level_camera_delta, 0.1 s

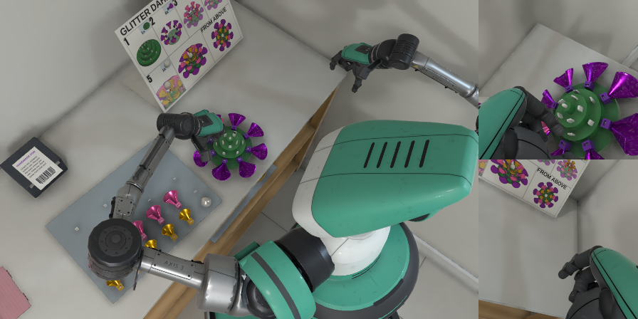R 362 906 715, 1 100 0, -59 1 81, 52, tips 15 1 125, 15 92 126, 6 43 74, -10 40 66, -22 39 59. L -3 1036 564, -3 100 4, -78 0 -63, 11, tips 15 -28 125, 15 -66 126, 6 -43 74, -10 -40 66, -22 -39 59. Camera 1938, 7 89 44, 100 -8 0

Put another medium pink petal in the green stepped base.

R500500500500500500500t501500499i500500500m500500500r500500501l500500500 L467500436498494499501t500500500i500500500m500500500r500500500l500500500
